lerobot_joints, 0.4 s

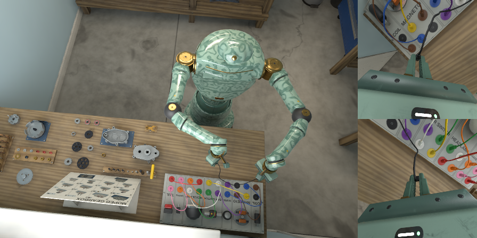R joints 105 13 -87 74 112 -102 47, 616 -35 135, 27 6 -96, 70 -70 15, 11. L joints 105 31 -89 69 113 -93 8, 674 207 134, 30 -8 -95, -82 -53 -21, 11. Torso joints 267. Base. Camera 857 -220 1477, -34 -2 -94, -8 100 1
{"right_j1.pos": 104.6, "right_j2.pos": 13.1, "right_j3.pos": -86.8, "right_j4.pos": 74.0, "right_j5.pos": 112.4, "right_j6.pos": -102.0, "right_j7.pos": 47.0, "right_grip.pos": 10, "left_j1.pos": 105.0, "left_j2.pos": 31.0, "left_j3.pos": -88.6, "left_j4.pos": 68.9, "left_j5.pos": 113.4, "left_j6.pos": -93.5, "left_j7.pos": 7.7, "left_grip.pos": 10, "t1.pos": 266.9, "forward.pos": 0.0, "left.pos": 0.0, "turn_left.pos": 0.0}

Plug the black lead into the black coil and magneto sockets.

{"right_j1.pos": 101.2, "right_j2.pos": 6.0, "right_j3.pos": -82.9, "right_j4.pos": 66.0, "right_j5.pos": 96.1, "right_j6.pos": -86.0, "right_j7.pos": 48.1, "right_grip.pos": 0, "left_j1.pos": 101.0, "left_j2.pos": 32.3, "left_j3.pos": -81.9, "left_j4.pos": 61.8, "left_j5.pos": 110.6, "left_j6.pos": -80.3, "left_j7.pos": 4.0, "left_grip.pos": 0, "t1.pos": 266.9, "forward.pos": 0.0, "left.pos": 0.1, "turn_left.pos": 0.0}
